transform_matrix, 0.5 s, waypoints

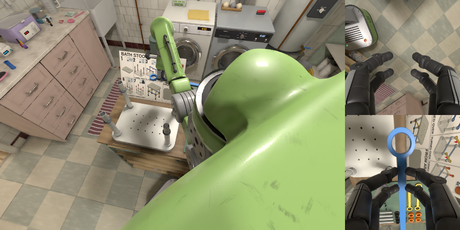R 483 -429 267, 3 -2 -100, 51 -86 3, 9, tips 19 -13 145, 18 12 145, -18 12 145, -18 -14 145. L 162 584 149, 0 0 -100, 26 97 0, 34, tips 18 25 146, 18 -25 146, -18 -25 147, -18 25 147. Base. Head -47 59. Camera 78 -49 805, 35 -38 -85, -73 -68 0
right matrix: 0.859 0.512 0.025 0.483 0.512 -0.859 -0.017 -0.429 0.013 0.028 -1.000 0.267; gripper: 0.009; thumb: 0.019 -0.013 0.145; index: 0.018 0.012 0.145; middle: -0.018 0.012 0.145; ring: -0.018 -0.014 0.145
left matrix: -0.966 0.257 -0.004 0.162 0.257 0.966 0.004 0.584 0.005 0.003 -1.000 0.149; gripper: 0.034; thumb: 0.018 0.025 0.146; index: 0.018 -0.025 0.146; middle: -0.018 -0.025 0.147; ring: -0.018 0.025 0.147
base: 0.000 0.000 0.000
head: -0.823 1.025

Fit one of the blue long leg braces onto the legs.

right matrix: 0.855 0.518 0.030 0.587 0.519 -0.853 -0.053 -0.295 -0.002 0.061 -0.998 0.307; gripper: 0.000; thumb: 0.019 0.016 0.127; index: 0.018 -0.028 0.118; middle: -0.018 -0.029 0.117; ring: -0.018 0.027 0.118
left matrix: -0.967 0.257 -0.004 0.162 0.257 0.967 0.004 0.585 0.005 0.003 -1.000 0.149; gripper: 0.035; thumb: 0.018 0.025 0.147; index: 0.018 -0.025 0.147
head: -0.821 1.025
